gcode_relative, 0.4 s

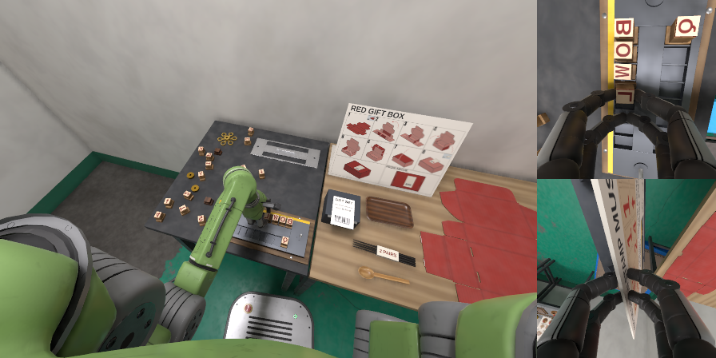R -18 -673 1117, -10 -36 -93, 98 14 -16, 0, tips 18 -7 146, 18 7 146, -18 7 146, -18 -6 146. L 411 76 866, 12 -19 -97, -98 13 -14, 18, tips 18 15 147, 18 -20 147, -18 -5 143, -18 6 143. Base. Head 8 55. Camera 101 7 1550, 57 8 -82, 14 -99 0

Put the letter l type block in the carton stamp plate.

T1 G91 G1 X0.5 Y-0.2 Z-0.1 A0.0 B0.0 C0.0 S0.5
T1 M100 (thumb) 1.3 -0.1 -0.8
T1 M100 (middle) -1.0 0.2 -0.8
T2 G91 G1 X5.0 Y-5.9 Z-2.7 A9.7 B5.8 C0.8 S3.3
